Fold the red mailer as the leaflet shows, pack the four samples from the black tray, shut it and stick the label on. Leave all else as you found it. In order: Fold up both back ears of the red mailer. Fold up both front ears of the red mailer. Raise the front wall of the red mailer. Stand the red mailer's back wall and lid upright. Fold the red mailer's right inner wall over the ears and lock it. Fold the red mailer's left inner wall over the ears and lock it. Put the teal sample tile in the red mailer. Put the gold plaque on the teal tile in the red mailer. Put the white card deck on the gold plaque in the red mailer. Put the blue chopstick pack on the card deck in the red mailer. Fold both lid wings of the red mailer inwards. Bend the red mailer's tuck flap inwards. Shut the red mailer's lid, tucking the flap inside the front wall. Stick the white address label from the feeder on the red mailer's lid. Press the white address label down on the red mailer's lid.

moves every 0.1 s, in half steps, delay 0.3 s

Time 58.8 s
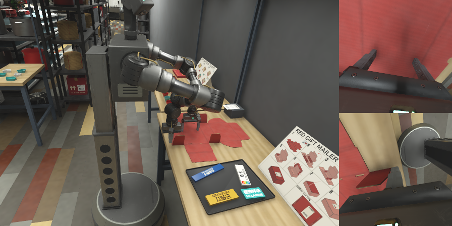C529 R512690501501600500402501481000e556600465 L546697547500600500402500481100e537598599

R516482503
R520474503
R530466505e514448506
R538462507e518428511
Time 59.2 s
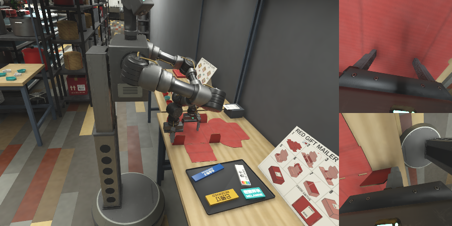C529 R514688502500600500402500481000e557597464 L546697547500600500402500481100e537598599

R552460510e516428499
R562462512 L498520502
R572472515
R576482515
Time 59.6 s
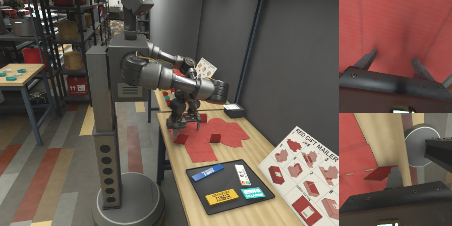C529 R520681503500600500402500481000e560586465 L546697546500600500402500481099e537598599

R574494515
R572504513
R566514512
R554518510
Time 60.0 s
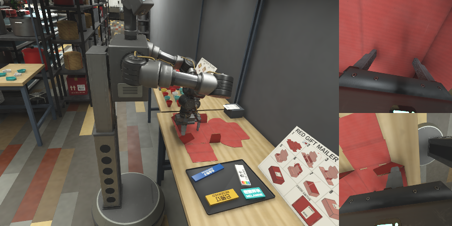C529 R533676505500600500402500481000e561579460 L546697546500600500402500481099e537598599

R534514505
hold
hold
hold
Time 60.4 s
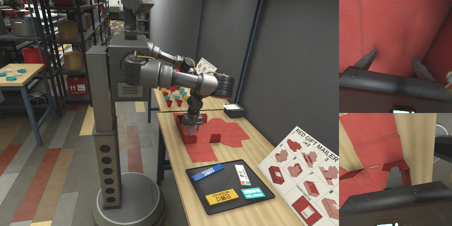C529 R543679507500600500402500481000e561579458 L546697546500600500402500481099e537598599

R518468503
R540438507
R572446515
R595480521
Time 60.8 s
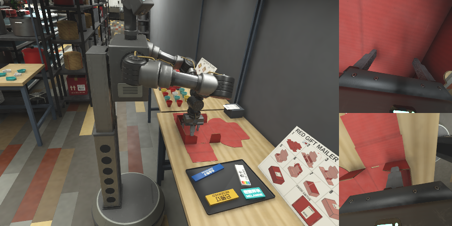C529 R544677507500600500402500481000e561578457 L546697546500600500402500481099e537598599

R609500524
R613504524500498500500
R613504524
R613504522
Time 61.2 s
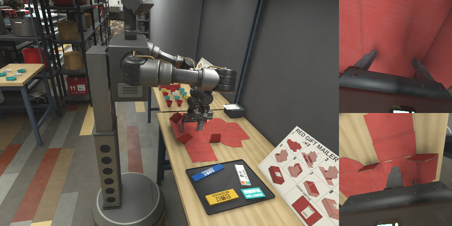C529 R562670511500600500402500481000e562572458 L546697546500600500402500481099e537598599

R611504522
R609510522
R595532521
R573560517
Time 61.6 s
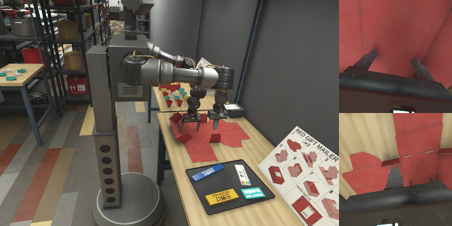C529 R585670516500600500402500480000e561573467 L546697546500600500402500481099e537598599

R538588509
R506598502
R486570498
R484530495
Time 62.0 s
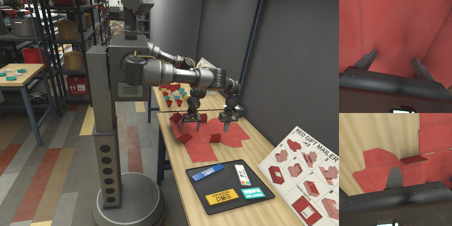C529 R599681519500600500402500480000e557583483 L546697546500600500402500481099e537598599

R488502498
R490492498
R490486498e513474478
R488480498500500500500
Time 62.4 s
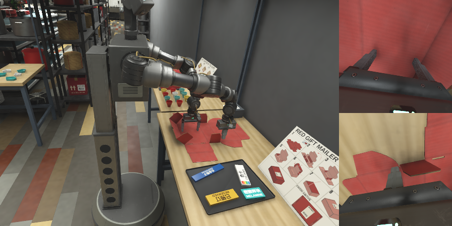C529 R596689518501600500402501480000e556589483 L546697546500600500402500481099e537598599

R480472495500500494500 L498520502
R472464493503500484500
R460462491505498474500
R450462488507498468500
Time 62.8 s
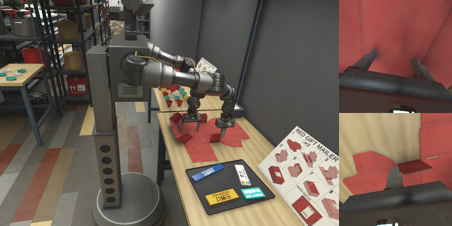C529 R593685518503600500402503480000e559583477 L546697546500600500402500481099e537598599

R436470488507500466500
R432480488507500466500
R430494488507498470500
R432506488507498478500
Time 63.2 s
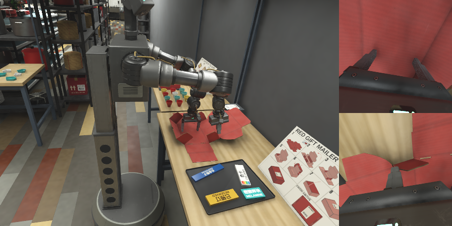C529 R584676515526597505405526481000e562576461 L546697546500600500402500481099e537598599

R440516488504500490500e496518508
R454522490500500498500
R470524493
R480526495
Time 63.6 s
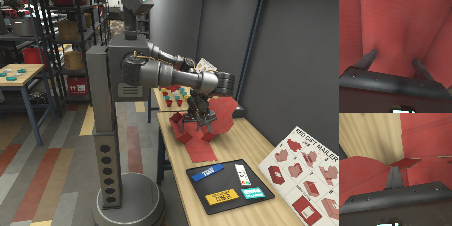C529 R571675513543590509412544482000e562578459 L546697546500600500402500481099e537598599

R492528498
R500532498 L498514502
R506528498 L494478506
L492436510500500500467
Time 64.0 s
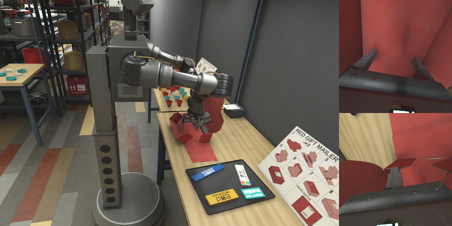C529 R566677512543590509412544482000e561580460 L546697546500600500402500481099e537598599

R510518500 L496404514e515428529
L489398516e517408521
L473408527e511410530
L459424541e503420538
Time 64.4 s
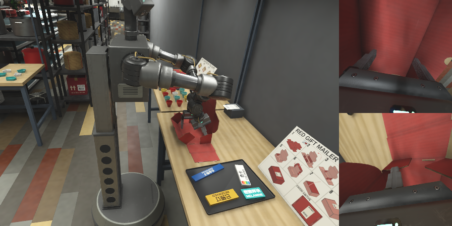C529 R566679512542590509412543482000e561582460 L545686548500600499402500481090e538591602

L440456556e494444546
L428486565e488470554
L419504569e482498561
L426508563
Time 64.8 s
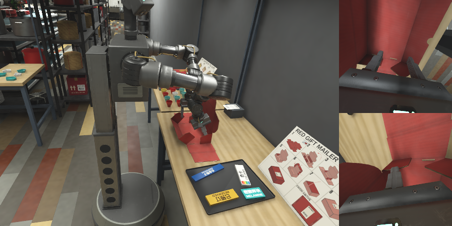C529 R566679512542590509412543482000e561582460 L537671555501600500402501481066e539575610

L451506540
L481504515
hold
L504502500
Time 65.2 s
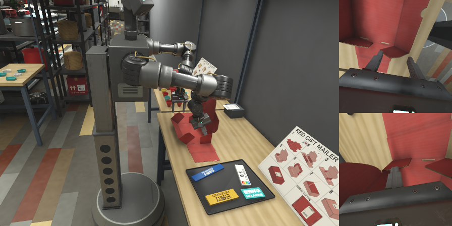C529 R566679512542590509412543482000e561582460 L522671567501600499402501481066e536576620

hold
hold
hold
L506502500
hold
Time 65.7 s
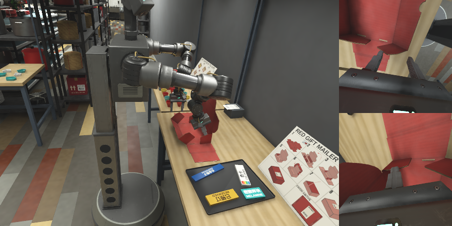C529 R566679512542590509412543482000e561582460 L522671568500600500402500481066e536576620

hold
hold
L514524502
L528542505
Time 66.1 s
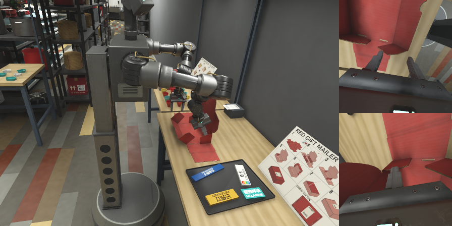C529 R566679512542590509412543482000e561582460 L522672568500600500402500481066e536576621

L536532507
L540508507
L550494510500500498500
L558492512500500496500
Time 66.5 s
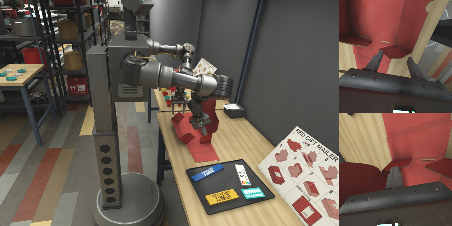C529 R566679512542590509412543482000e561582460 L526677569500600500402500481066e535580622

L560498512502500496500
L556504510502500496500
L552512508500500496500e502494496
R504514498 L546516508
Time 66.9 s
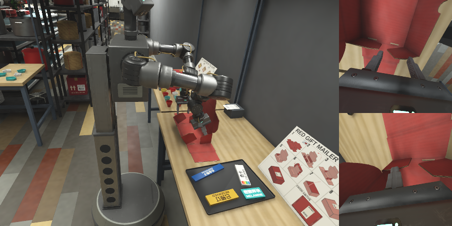C529 R566679512542590509412543482000e561582460 L536676571502600500402502481067e534578624

L532516507
R502508494498498502500 L518518505
R495478476494482506500 L510522502
R486448449486462509500 L502528502
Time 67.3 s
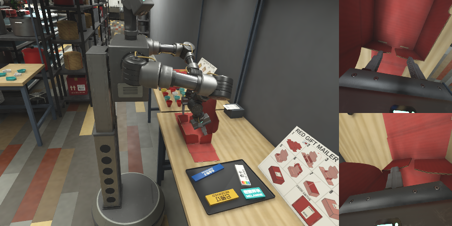C529 R566679512542590509412543482000e561582460 L545678572503600500402503481067e534577623

R483458419478438513500 L496524500502500498500
R482494397469416519500e492462384
R484520385467404523500e482476381 L496526500
R486524381467398523500e474494387
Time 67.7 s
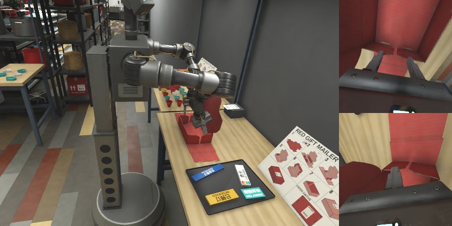C529 R563672503535593510417536457000e562573449 L546679572504600500402504481065e534578623

R484534385467398523500e473512411 L496524502
R486546389465398523500e478528441
R493568408467406521500e487546478
R494592430471418519500e492572500
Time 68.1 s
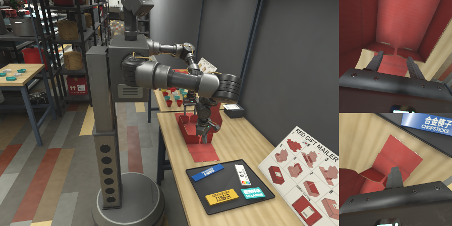C529 R559677479514599505463510408000e557572426 L546679572504600501402504481065e534578623

R501580462482448513500e494566510
R502558486492478506500
R504536500
R502526502
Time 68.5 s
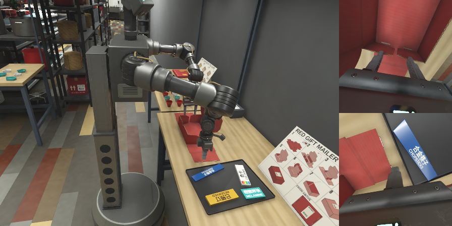C529 R557692464502600491518490402000e555584424 L546679572504600501402504481065e534578623

R502514506
R502506510
R502502514
R499502518
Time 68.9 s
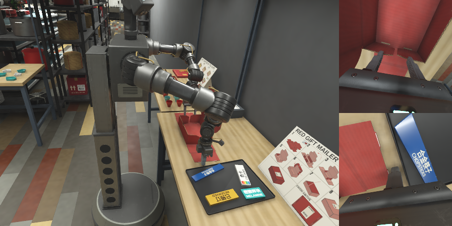C529 R557697464502599490520489403000e554588425 L546679572504600501402504481065e534578623

R499502516
R500502514
hold
hold
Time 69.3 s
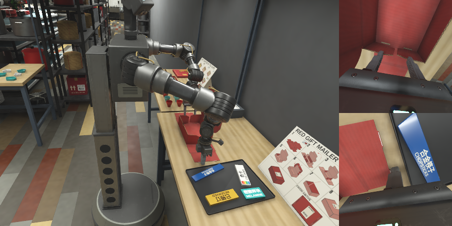C529 R557697466503599490520489403000e555588427 L546679572504600501402504481065e534578623

R502500508
R500494508
R500488508502502500500
R500480508
R500472512
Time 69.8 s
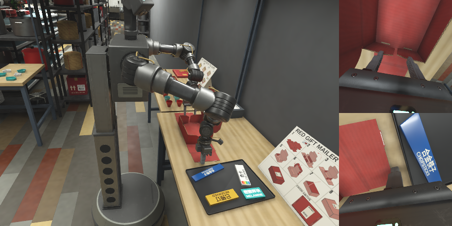C529 R557697466503599489520489403000e555588428 L546679572504600501402504481065e534578623

R499466516
R499462520
R497460526
R497460532
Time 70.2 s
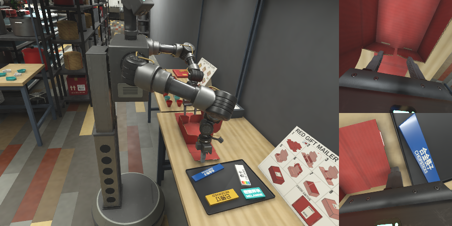C529 R557693467503599489519489402000e556585427 L546679572504600501402504481065e534578623

R495464536
R499480522
R502498500
R509522474
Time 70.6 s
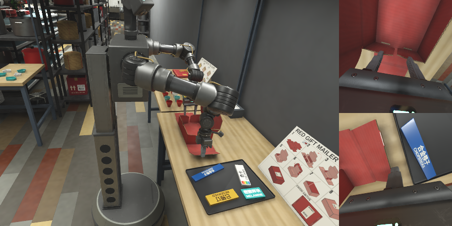C529 R556685470503599489519489402000e557580429 L546679572504600501402504481065e534578623

R512540456e485516461
R511558458510500502500e476530447
R507566472520500505500e468538439
R502550494526500505500
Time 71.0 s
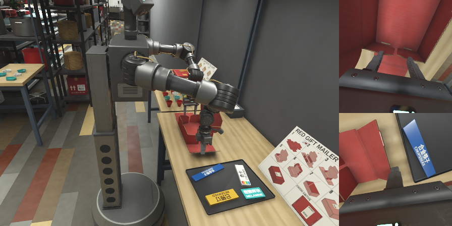C529 R556686468503599490519490402000e556581426 L546679572504600501402504481065e534578623

R500528512528500505500
R499508522530500505500
R499500520530500507500
R500492512530500507500
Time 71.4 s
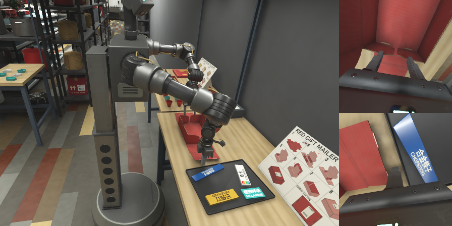C529 R557696464500600503519503402000e550587415 L546679572504600501402504481065e534578623

R502484510528500505500
R502468512524500505500
R499454516520500505540
R497442524518500503540
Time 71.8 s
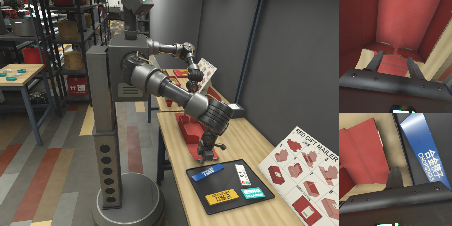C529 R557696467496597523519524405000e544588405 L546679572504600501402504481065e534578623

R497436530518500503540
R495434534518500505540
R495434538514500504540e496470488
R494440544502500502540e516468513
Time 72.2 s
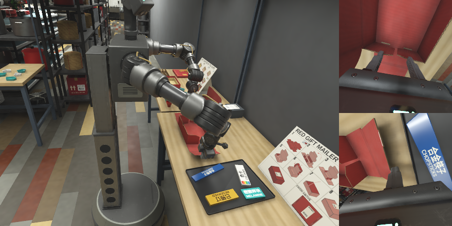C529 R556685470494593537518538409007e540584398 L546679572504600501402504481065e534578623

R494446552492500498540e531466533
R496454564490500490532
R499466572493500484500
R501482578497500482500
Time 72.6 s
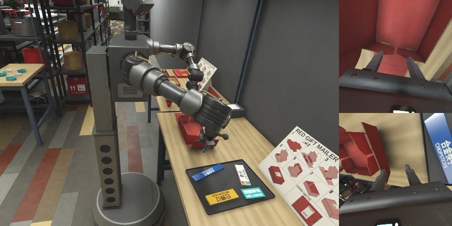C529 R554672478492590542517543411065e542577400 L546679572504600501402504481065e534578623

R503498578501500482500
R503510582503500482500
R503518580503500482500e532524569
R503526576503500482500
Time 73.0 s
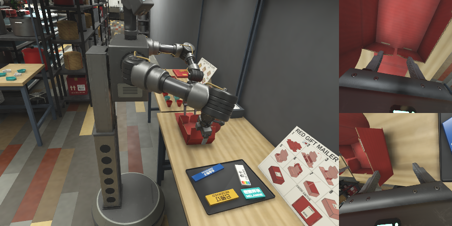C529 R554666492503592539522538410090e550577411 L546679572504600501402504481065e534578623

R504532564503500482500
R503522542502500488500
R503510518
hold
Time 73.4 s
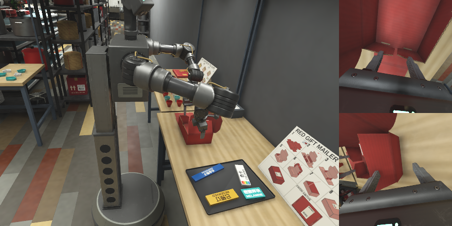C529 R554670507515590541526536411090e555583424 L546679572504600501402504481065e534578623

hold
hold
R510516508500500490487
R516532513499500480465
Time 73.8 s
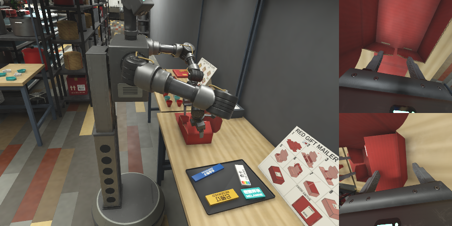C529 R554672511518589542528536411090e555585426 L546679572504600501402504481065e534578623

R516542513495504474500
R516542511491506474474
R510546510485508479500
R502548508480510489500
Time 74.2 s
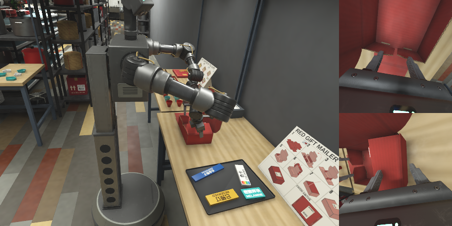C529 R555676513528587541531533411060e555590428 L546679572504600501402504481065e534578623

R500548508476512495500e515516599
R498552506472514495491
R500546504470514495500
R500540502472514495490
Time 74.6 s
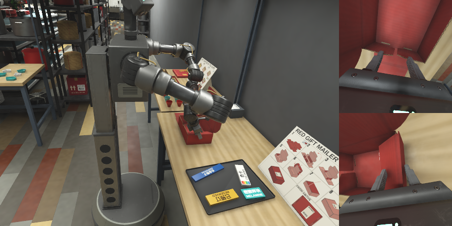C529 R556685515539588529528519406049e556596442 L546679572504600501402504481065e534578623

R504528488480510497486
R503522480492504502490
R503516482
R503516484498498502490
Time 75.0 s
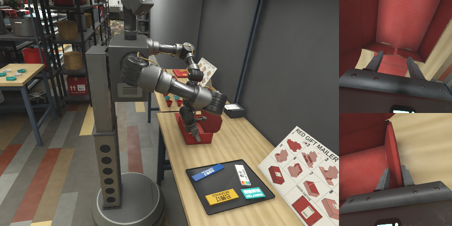C529 R556691513545589509519501402028e556600461 L546679572504600501402504481065e534578623

R503512484494500502490
R502510486494500502490
R502508488492500502490
R502504490492500502490
